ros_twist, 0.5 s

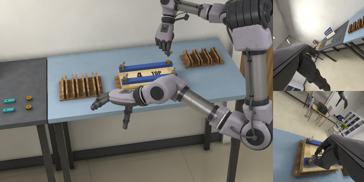R 453 -355 151, 0 0 -100, -5 100 0, 4, tips 14 32 125, 21 58 126, 5 45 65, -12 42 58, -28 39 52. L 432 342 310, 41 23 -89, -91 21 -36, 96, tips 15 12 123, 26 -105 124, 5 -106 125, -16 -106 122, -40 -102 103. Base. Camera -85 1400 1264, 30 -75 -59, -94 -35 -3

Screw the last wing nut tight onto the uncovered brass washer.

right_twist: {linear: {x: -0.005, y: -0.004, z: -0.023}, angular: {x: 0.00, y: 0.00, z: 0.00}}
right_gripper: {position: 0.000}
right_thumb: {thumb_x: 0.000, thumb_y: 0.000, thumb_z: 0.000}
right_index: {index_x: 0.000, index_y: 0.000, index_z: 0.000}
right_middle: {middle_x: 0.000, middle_y: 0.000, middle_z: 0.000}
right_ring: {ring_x: 0.000, ring_y: 0.000, ring_z: 0.000}
right_little: {little_x: 0.000, little_y: 0.000, little_z: 0.000}
left_twist: {linear: {x: 0.000, y: 0.000, z: 0.000}, angular: {x: 0.00, y: 0.00, z: 0.00}}
left_gripper: {position: 0.096}
left_thumb: {thumb_x: 0.000, thumb_y: 0.000, thumb_z: 0.000}
left_index: {index_x: 0.000, index_y: 0.000, index_z: 0.000}
left_middle: {middle_x: 0.000, middle_y: 0.000, middle_z: 0.000}
left_ring: {ring_x: 0.000, ring_y: 0.000, ring_z: 0.000}
left_little: {little_x: 0.000, little_y: 0.000, little_z: 0.000}
cmd_vel: {linear: {x: 0.000, y: 0.000}, angular: {z: 0.000}}
